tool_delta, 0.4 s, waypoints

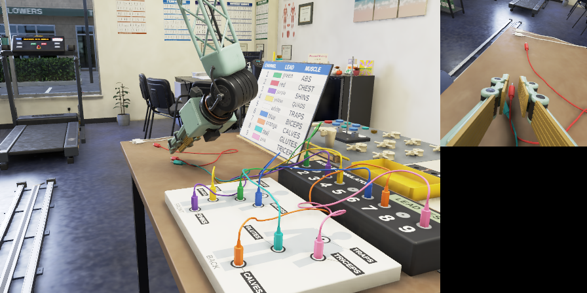R -131 283 1098, -49 57 66, 80 0 59, 21. Base. Camera 1117, 0 25 97, 100 0 0

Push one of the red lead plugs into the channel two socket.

R482500516 B500500500
